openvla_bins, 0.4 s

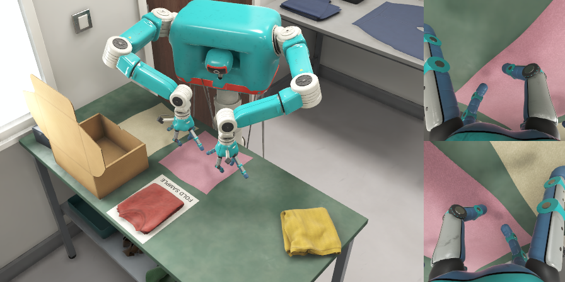R -108 -2 1905, 3 76 64, 68 -48 55, 36, tips 0 -24 123, 92 0 112, 0 25 123, -96 0 108. L 56 95 1782, 2 77 64, -69 48 -55, 36, tips 0 25 123, 94 0 110, 0 -25 123, -95 0 109. Base. Camera 1257, -3 -76 -64

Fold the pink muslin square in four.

127 134 132 128 128 128 71 128 128 128 128 128 128 128 128 128 128 128 128 128 134 132 128 128 128 73 128 128 128 128 128 128 128 128 128 128 128 128 128 128 128
